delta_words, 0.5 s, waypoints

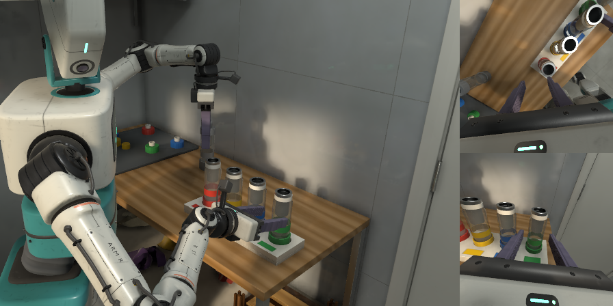R 126 581 981, 67 31 68, 71 0 -70, 68. L -56 478 1246, 1 100 0, 2 0 -100, 59. Camera 1547, 1 38 92, 100 -4 0

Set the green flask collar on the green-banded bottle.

R right 38 down 17 away 38 L left 61 down 13 away 113 ccw 18 tipleft 1 open 5
